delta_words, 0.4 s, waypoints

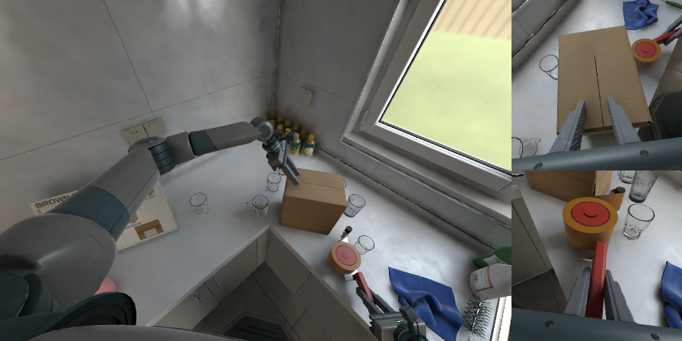R 384 770 141, -6 70 71, 100 0 8, 22. L 164 557 497, 57 81 -12, -21 0 -98, 37. Base. Head 12 46. Camera 819, 0 72 69, 100 0 0

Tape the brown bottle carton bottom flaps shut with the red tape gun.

R up 1 away 3 tipaway 1 close 22 L down 11 near 2 tipleft 1 open 1 B500500500
